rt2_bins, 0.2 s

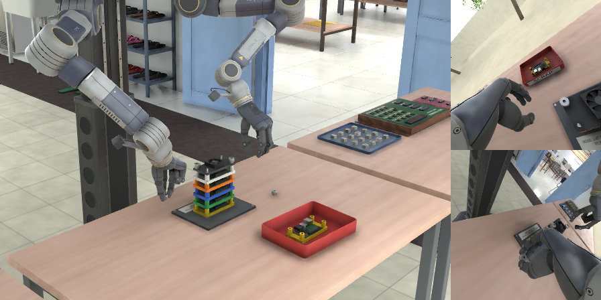R 387 -191 918, 0 0 -100, -46 89 0, 9, tips 15 34 124, 24 58 125, 6 57 125, -10 43 56, -22 42 51. L 424 126 964, 0 -1 -100, -99 -11 0, 24, tips 15 -28 124, 24 -67 126, 6 -66 125, -10 -40 66, -22 -39 59. Base. Camera 1613 -1261 1686, -64 68 -37, 72 69 1

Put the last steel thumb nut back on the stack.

0 128 128 128 128 128 128 255 128 128 128 128 128 128 128 128 128 128 128 128 128 128 128 133 151 97 127 128 173 192 128 128 128 128 128 128 128 128 128 128 128 128 128 128 128 128 128 128
